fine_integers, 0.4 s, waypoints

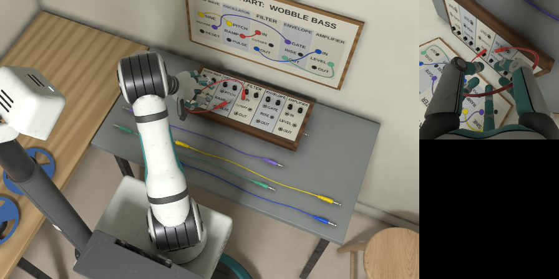R 582 169 983, 54 -46 -71, 54 83 -13, 42, tips 0 -29 146, 28 -9 147, 17 23 146, -17 23 146, -28 -9 146. Base. Camera -238 -257 2347, 43 22 -88, 41 -91 -3
58193,16932,98350,6124,23168,-4270,4179,0,-2892,14611,2751,-922,14670,1681,2341,14645,-1712,2334,14620,-2780,-856,14638,0,0,0

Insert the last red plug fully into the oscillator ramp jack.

59030,15935,98365,10987,21058,-2277,4175,0,-2902,14610,2736,-928,14674,1688,2299,14618,-1711,2350,14615,-2795,-851,14634,-45,34,0
